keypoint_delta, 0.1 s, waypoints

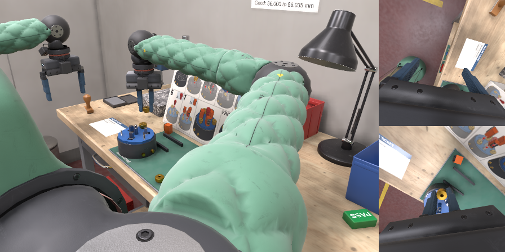R -145 381 983, 0 100 0, 100 0 -3, 23. L -418 339 1014, 0 100 1, 74 -1 67, 105. Camera 508, 0 41 91, 100 0 0

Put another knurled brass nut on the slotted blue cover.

R491497490523499490474500510 L500500500500500501501500500
